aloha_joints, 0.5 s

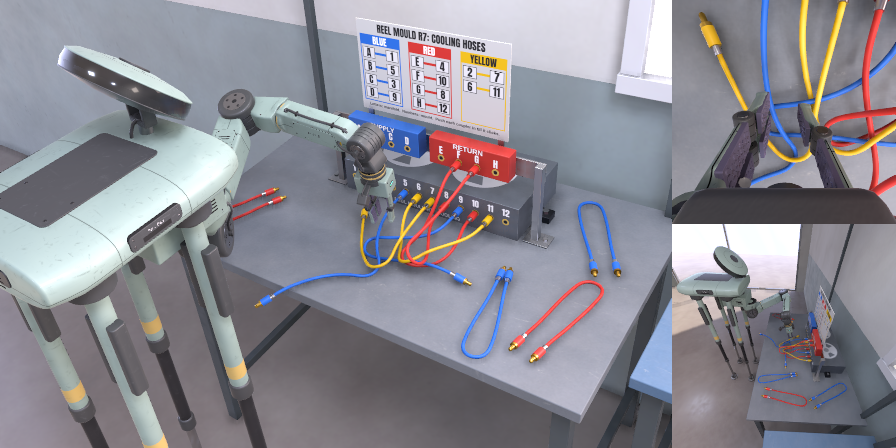R joints -31 107 82 121 -97 -89 -101, 618 -209 99, 21 3 -98, 17 -99 1, 30. Torso joints 614. Base. Camera -596 -1094 1210, 61 52 -60, 59 -80 -11
[-0.536, 1.871, 1.437, 2.110, -1.685, -1.562, -1.761, 0.25, 0.614, 0.000, 0.000, 0.000]

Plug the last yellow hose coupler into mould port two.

[-0.740, 1.871, 1.389, 2.242, -1.721, -1.593, -1.940, 0.25, 0.614, 0.000, 0.000, 0.000]
